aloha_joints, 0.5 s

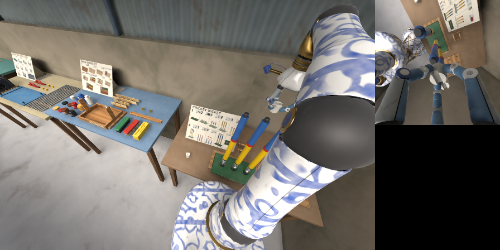R joints 19 6 -11 78 2 95 44, 408 -184 602, 1 1 -100, 28 -96 0, 25, tips 0 -18 145, 17 10 145, -21 12 145. Torso joints 576. Base. Camera 18 153 918, 66 2 -75, 2 -100 0
[0.330, 0.113, -0.186, 1.365, 0.033, 1.660, 0.774, 0.18, 0.000, -0.018, 0.145, 0.017, 0.010, 0.145, -0.021, 0.012, 0.145, 0.576, 0.000, 0.000, 0.000]

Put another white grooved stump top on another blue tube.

[0.357, 0.056, -0.209, 1.441, 0.019, 1.648, 0.713, 0.07, 0.000, 0.002, 0.135, -0.008, -0.004, 0.130, 0.006, -0.003, 0.129, 0.576, 0.000, 0.000, 0.000]
